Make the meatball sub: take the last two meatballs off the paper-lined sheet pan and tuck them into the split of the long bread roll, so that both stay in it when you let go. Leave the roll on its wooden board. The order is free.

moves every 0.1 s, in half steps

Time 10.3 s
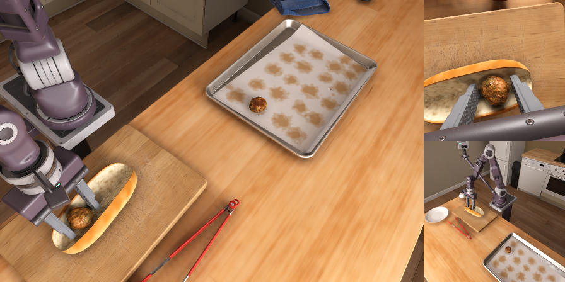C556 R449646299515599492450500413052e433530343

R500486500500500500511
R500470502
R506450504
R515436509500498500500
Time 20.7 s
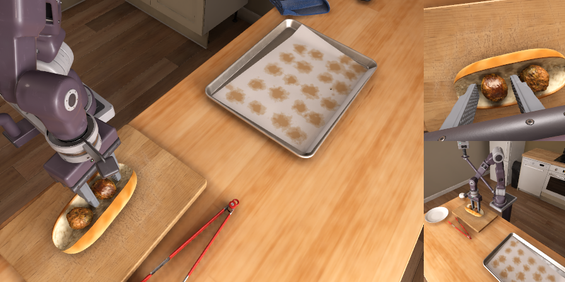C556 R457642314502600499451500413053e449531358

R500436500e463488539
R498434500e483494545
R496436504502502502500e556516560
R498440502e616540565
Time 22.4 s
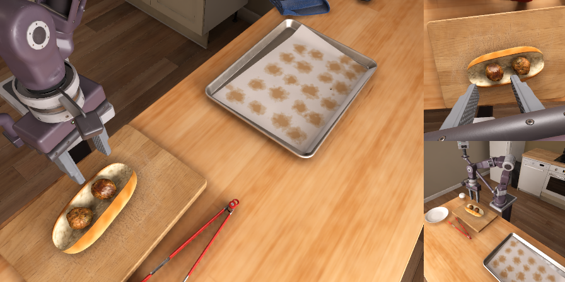C556 R457618314502600499451500413053e463537375

done
